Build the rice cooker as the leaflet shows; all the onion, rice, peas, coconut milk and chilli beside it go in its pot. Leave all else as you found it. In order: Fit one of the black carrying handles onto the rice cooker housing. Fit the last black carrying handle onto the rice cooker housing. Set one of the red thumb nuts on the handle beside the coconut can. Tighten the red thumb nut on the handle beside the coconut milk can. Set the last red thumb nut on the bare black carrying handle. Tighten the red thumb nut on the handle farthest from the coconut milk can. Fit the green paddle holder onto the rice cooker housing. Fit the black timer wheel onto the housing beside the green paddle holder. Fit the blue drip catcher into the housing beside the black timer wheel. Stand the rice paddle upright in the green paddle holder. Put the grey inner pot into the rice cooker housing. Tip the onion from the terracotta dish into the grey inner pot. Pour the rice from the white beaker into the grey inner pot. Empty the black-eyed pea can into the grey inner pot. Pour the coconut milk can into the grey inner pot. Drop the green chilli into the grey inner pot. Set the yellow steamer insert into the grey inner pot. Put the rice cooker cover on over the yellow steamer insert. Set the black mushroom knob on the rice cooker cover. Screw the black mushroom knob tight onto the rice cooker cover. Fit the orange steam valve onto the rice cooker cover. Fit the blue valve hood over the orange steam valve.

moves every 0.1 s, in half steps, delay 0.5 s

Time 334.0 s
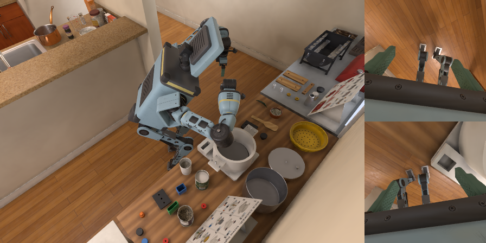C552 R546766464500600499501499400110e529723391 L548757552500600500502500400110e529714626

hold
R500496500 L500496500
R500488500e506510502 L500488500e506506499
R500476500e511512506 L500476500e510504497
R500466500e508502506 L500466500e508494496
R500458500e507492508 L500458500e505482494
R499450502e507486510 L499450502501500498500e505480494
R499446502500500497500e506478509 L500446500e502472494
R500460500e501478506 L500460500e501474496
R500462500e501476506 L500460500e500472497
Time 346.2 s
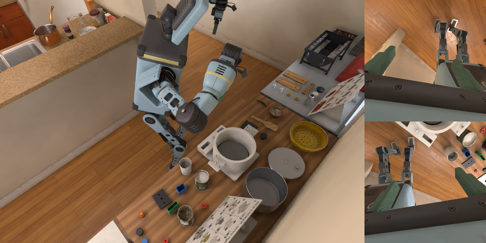C552 R524691426479598500500500400110e490666370 L540691570480598504479500402110e517663633

B524478419
B524478419
B524479422
B523480425
B521482431
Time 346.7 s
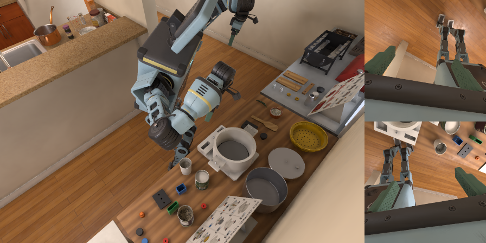C552 R510691398480598505473500404110e462666353 L564691533482598510454500411110e558663599

B519483436
B517485443
R499500502 B515487451
B512490461
B509493471
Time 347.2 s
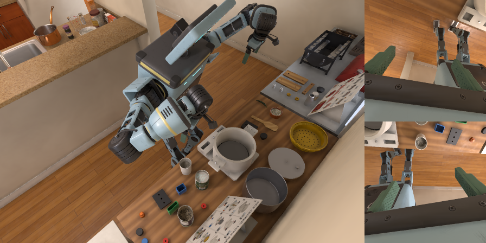C552 R487691373482598511447500415110e429666344 L577691487485598514430500428110e590663552

B506496481
B503498492
hold
hold
hold
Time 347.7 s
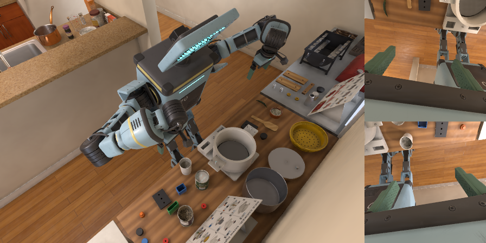C552 R470692362484598514433500426110e408666344 L578691459488598517419500441110e602663521

hold
hold
R497510498500496500500
R495522496500492500500e489500504
R490542493500484500500e481504506
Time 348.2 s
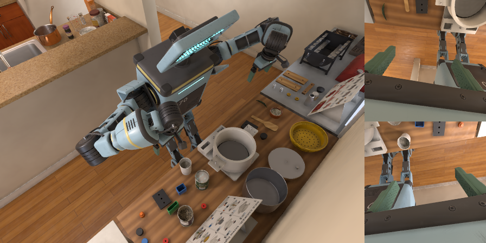C552 R468691362485598514432500427110e406666344 L578691457488598517418500442110e603663519

R484560488500474500500
R480580483502466501500
R477594480500462503500
R477600480500460503500
R474602481502458501500
R474600481500458500500
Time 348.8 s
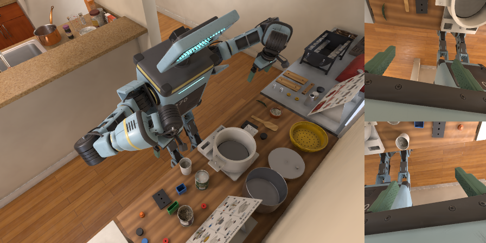C552 R467698361483598512439499421110e403668344 L578691457488598517418500442110e603663519

R476600479500458500500e476530509
R477602480500458500500
R477600480499460502500
R477600480500460503500
R478600479502458501500
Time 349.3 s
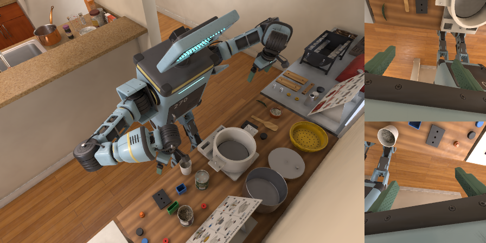C552 R460724355478597506472499404110e396681344 L578691457488598517418500442110e603663519

R478602479500458500500
R477600480500458500500
R477600480500460500500
R479598482500460500500
R483584482499464502500
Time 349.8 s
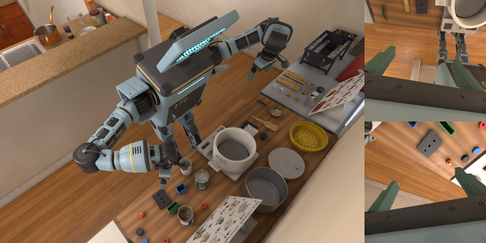C552 R454752350476597497510499401110e391689346 L578691457488598517418500442110e603663519

R485568486499470502500
R490548490500480500500
R493530492500490500500
R497514498500496500500
hold
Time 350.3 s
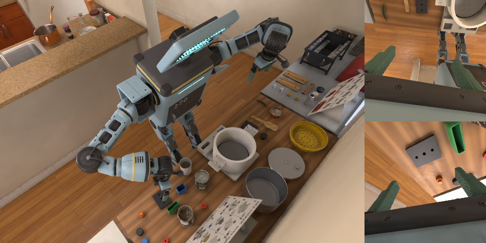C552 R448779345478597488547500412110e389696348 L578691457488598517418500442110e603663519

hold
R498510499
R495524496
R489546494
R485562494501498498500e514514495
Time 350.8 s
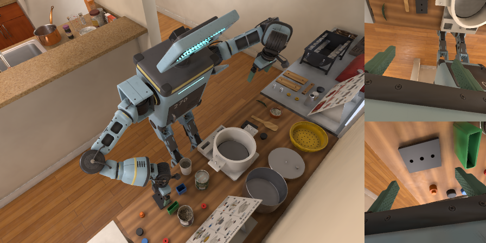C552 R446788343479597485559500419110e390699348 L578691457488598517418500442110e603663519

R485564494
R488554493
R491542496
R494528495
hold
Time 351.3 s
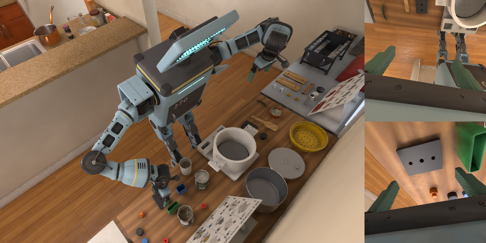C552 R444795342479597485559500419110e391701347 L578691457488598517418500442110e603663519

hold
R500500500
R500500500498500499460
R500500500500500500460
R500500500500500500460
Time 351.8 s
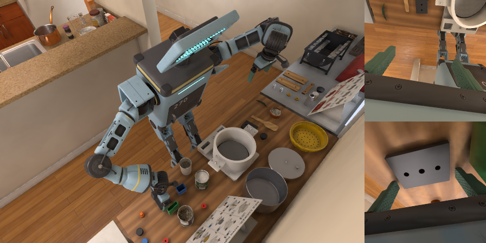C552 R441807340480597485559500419110e394704346 L578691457489598517418500442110e603663519

R501500498500500500460
R500500500500500500490
R500500500500500500490
R500500500500500500490
hold
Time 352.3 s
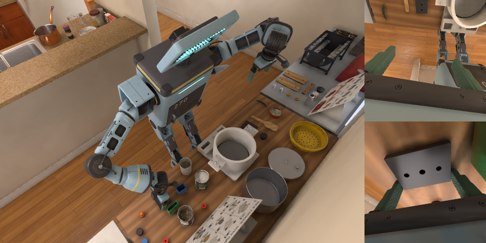C552 R441807340480597485559500419091e394704346 L578691457488598517418500442110e603663519

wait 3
R500488500
R502474501
R506456505
R512440507
R535430517500498500500
R555430527
R570434533500496500500e545490477
R575438534e559486472
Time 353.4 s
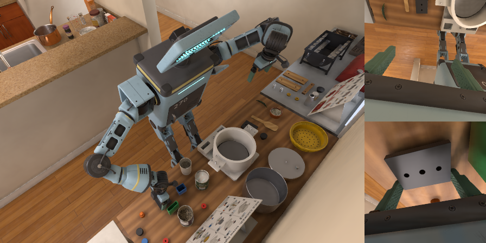C552 R442803340480597485559500419091e392702347 L578691457488598517418500442110e603663519

R578440536500496500500
R581444539
R583446540500496500500
R582446537499496502500
R582448537499496502500
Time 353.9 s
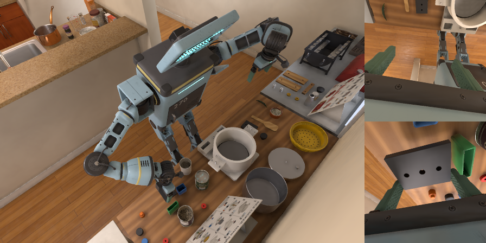C552 R455785347481597484561499421091e399698343 L578691457488598517418500442110e603663519

R584450538500496500500e596482490
R584452538e596478495
R585452540500496500500e597480501
R586454542e597484508
R587454541500496500500e595480514
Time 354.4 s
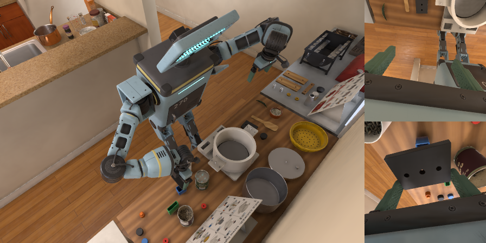C552 R474772356481597483563499422091e416697338 L578691457489598517418500443110e603663519

R585456540500496500500e593480520
R584456541501496498500e585480524
R576460535501496498500e575480527
R563468530500496500500
R544478521
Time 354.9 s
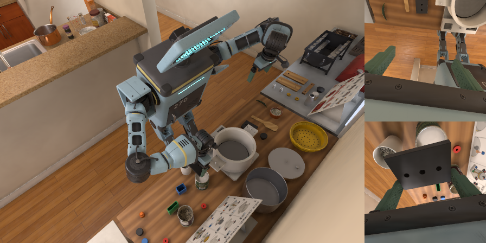C552 R498759367481597483565500424091e443692337 L578691457489598517418500443110e603663519

R526484512
R511494506
hold
hold
hold
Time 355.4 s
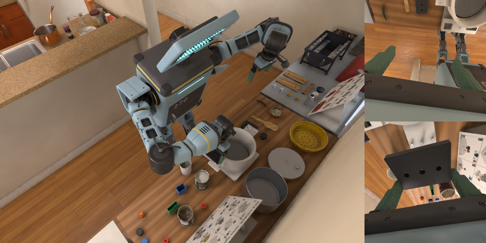C552 R518748377481597483568500427091e465687344 L578691457488598517418500442110e603663519

R500510497
R496524495
R492544494
R490560493
R490570493
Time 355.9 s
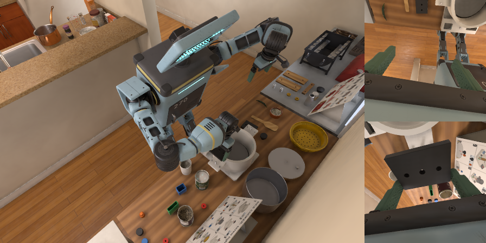C552 R522746379482597483568500427091e468686346 L578691457488598517418500442110e603663519

R492570491
R492558494
R495542496e496516499
R498526499
R500518500
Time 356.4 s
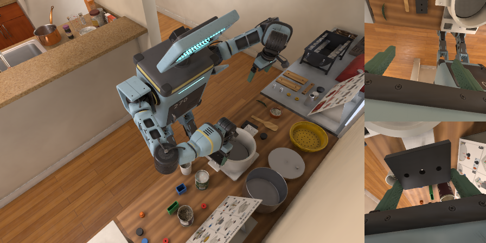C552 R520759377481597483568500427091e467693345 L578691457488598517418500442110e603663519

R500516500
R500518500
R500518500
R500520500
R500520500
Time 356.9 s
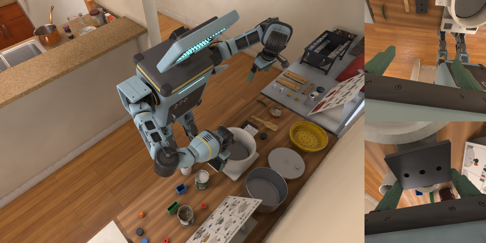C552 R519769376482597483568500427091e466698345 L578691457488598517418500442110e603663519

R500518500
R502508501501500498500
R500504500
hold
hold
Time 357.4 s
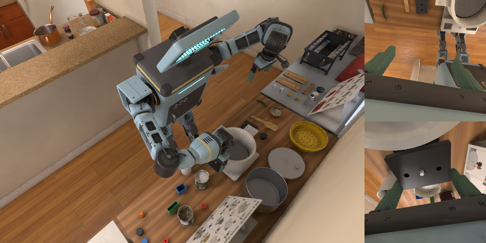C552 R519775376481597483568500427091e466702346 L578691457488598517418500442110e603663519

R500502500500500500514 L502510501500504500500
R500498500 L503522500498508499500
R500490500 L506540502497516500500
R503476502 L508558503496524502500
R505454504 L511580506494532501500
R503436500500504497500 L514596505493538500500
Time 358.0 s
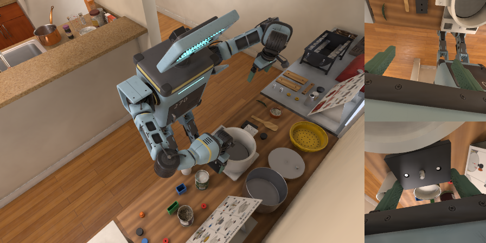C552 R519776376482597483568500427096e466702346 L578692457489598517418500443110e603663519

R484430478502514494500e464458481 L514602505493540500500
R464434455502526491500 L512602504493540500500
R450440440503532490500 L510600503493540500500e497532523
R444446435504534488500 L512600504494542501500
R445448431502536487500 L514602505493542500500
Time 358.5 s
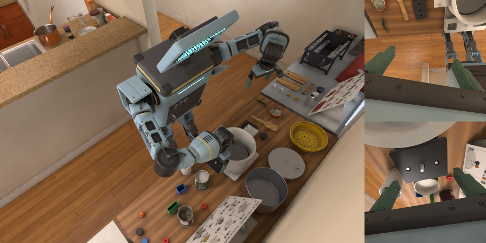C552 R520766376483597483568500426105e466698345 L581710458492599515406498465110e605673523

R445452431504536488500 L512604507493540500500
R443452429504536488500 L514600505493540500500
R442454428506538489500 L512600504493542500500
R442460428504538491500e411484505 L512602504493540500500
R444462428504538491500e417484510 L512602504493540500500
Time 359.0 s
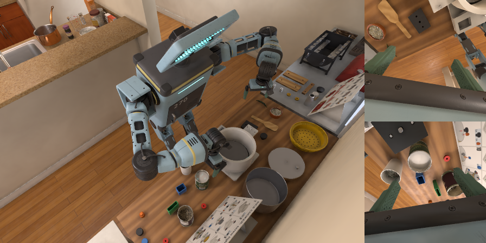C552 R509751363488599489547496412105e448690338 L584735459496599512400496500110e605681528

R450466437506534492500 L514602505493540500500
R459470449506528492500 L512598504493540500500e501520496
R471484465504518495500 L510586503494534501500
R483490477501512498500 L509568502494528501500
R493494490 L506548502497520500500
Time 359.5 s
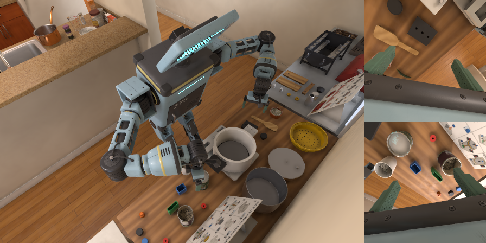C552 R491739341497600497510497400105e417685338 L587766461500600505409497541110e604692531

L504530501498512499500
L503512500
hold
L499500502500500500500
hold
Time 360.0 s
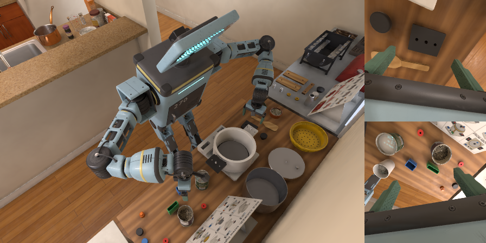C552 R484734332501600500493500400105e408685340 L589786462500600501424499565110e604696530

hold
L500510500
L498524499
L496546499499500502500
L496564499
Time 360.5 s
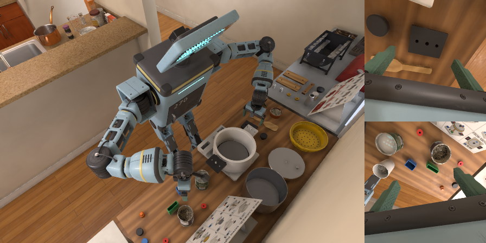C552 R484734332501600500493500400105e408685340 L589788462500600500426500568110e604698529

L494566501
L497558500e504520475
L500542500
L500528500
L499514502499500502500
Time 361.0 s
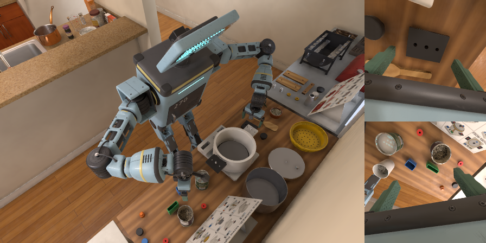C552 R484734332500600500493500400105e408685340 L589798462500600500426500568110e605701526

hold
hold
L500500500500500500460
L500500500500500500460
L500500500500500500460
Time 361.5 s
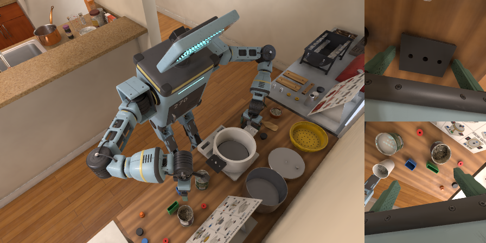C552 R484734332500600500493500400105e408685340 L588808462499600500426500568110e605705522

L500500500500500500490
L500500500500500500490
L500500500500500500490
hold
hold
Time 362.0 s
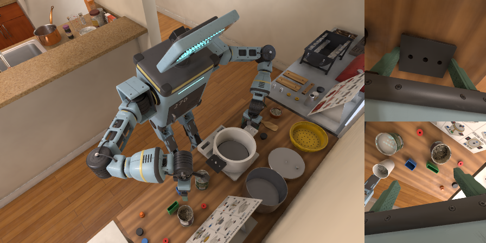C552 R484734332500600500493500400105e408685340 L588808462499600499426500568091e605705522

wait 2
L500488500
L500472500
L500450497
L499432494
L495412486500502500500
L493402480
L494396475501502498500e504462505
L492394474e504464498
L489398464502504501500e508466483
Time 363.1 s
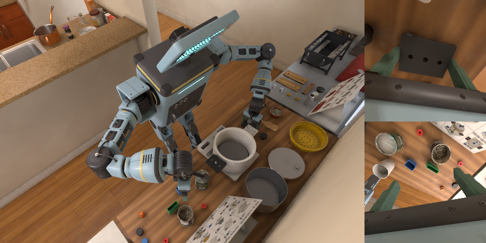C552 R484734332500600500493500400105e408685340 L588800462499600499426500568091e605701526

L487402455
L483412440500506500500
L479420432500506500500
L481430433500506500500
L485440444500504500500
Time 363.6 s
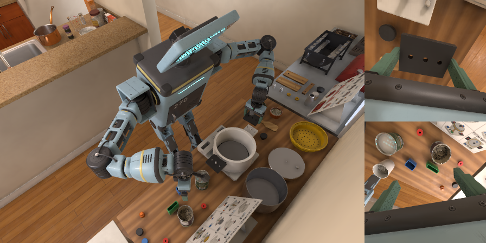C552 R484734332500600500493500400105e408685340 L586773456500600499427500569091e605692527

R500500500 L490458460500504500500
L494474475
L496488489
hold
hold
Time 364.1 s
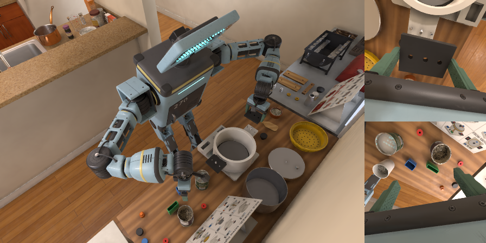C552 R484734332500600500493500400105e408685340 L582753441499600500431500572091e608686514

hold
hold
L500510500e500496500
L500524500
L503546500
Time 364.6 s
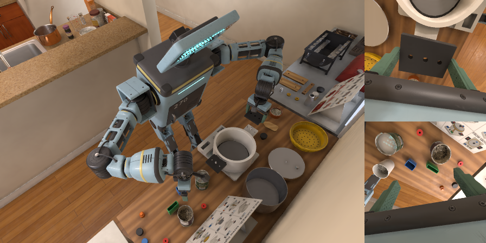C552 R484734332500600500493500400105e408685340 L580746435499600500432500573091e609684507

L503564500
L502572501499500502500
L500570500
L500556500
L500542500
L501526498
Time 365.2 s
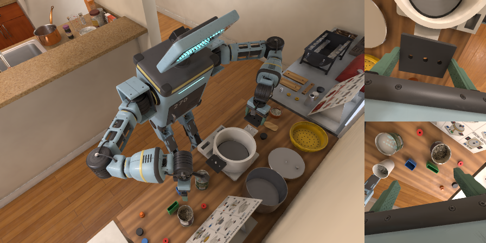C552 R484734332500600500493500400105e408685340 L581755435499600500432500573091e609687506

L498520499e501500496
L500516500
L500516500
L500518500
L500520500
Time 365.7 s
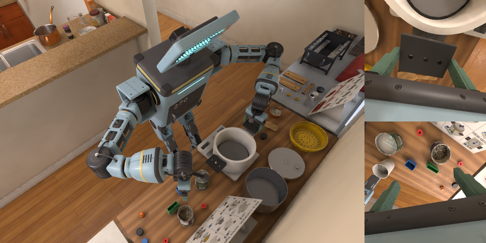C552 R484734332501600500493500400105e408685340 L581769435499600499432500573091e609693505

L500520500
L500516500
L500508500
hold
hold
